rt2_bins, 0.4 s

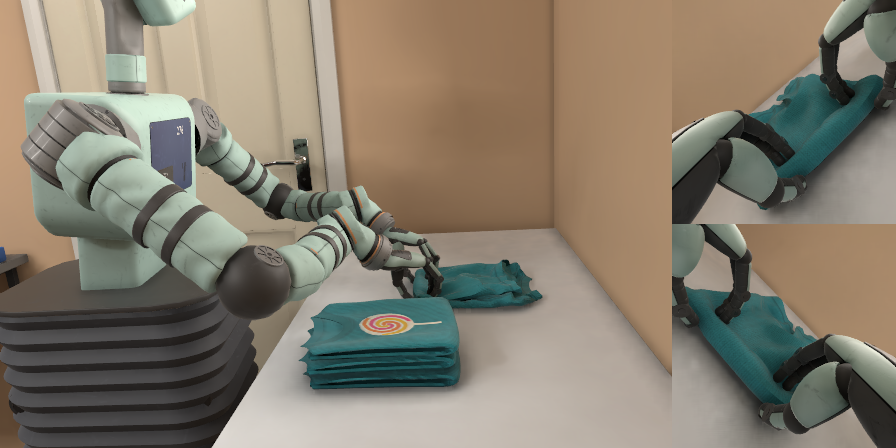R 520 24 18, 22 16 -96, 96 16 24, 25, tips 13 22 104, 18 58 105, 3 59 105. L 525 129 18, 20 -27 -94, -93 24 -27, 21, tips 13 -25 103, 18 -58 105, 3 -60 104. Base. Camera 479 -936 391, -10 97 -23, 99 8 -9

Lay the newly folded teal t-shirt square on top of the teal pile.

0 131 129 128 128 116 128 255 130 148 120 127 114 123 128 119 126 130 127 128 128 115 128 255 130 105 120 128 144 125 128 136 125 128 128 128
